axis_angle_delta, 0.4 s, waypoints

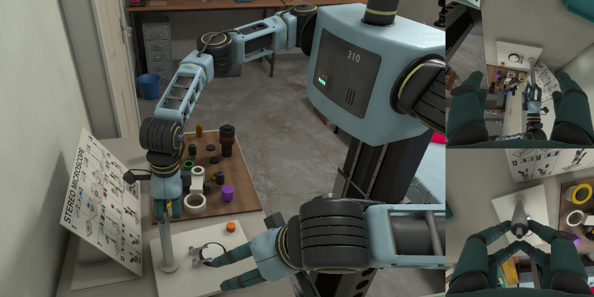R 537 17 227, -1 0 -100, -31 -95 1, 19, tips 18 -18 130, 19 17 131, -19 5 126, -19 -4 126. L 443 275 347, 6 -54 -84, 99 12 0, 112, tips 19 66 131, 19 -66 131, -19 -66 131, -19 66 131. Base. Camera 623 567 811, -29 -75 -59, -93 36 1

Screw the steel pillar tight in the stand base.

right position: 1.7 1.3 0.0; rotation: 0.00 -0.01 -1.00 64.2; gripper: 0.4; thumb: 0.0 3.3 -1.9; index: 0.0 -4.5 -3.4; middle: 0.0 -3.1 -2.5; ring: 0.0 3.1 -2.5
left position: 0.0 0.0 0.0
base: 0.0 0.0 0.0
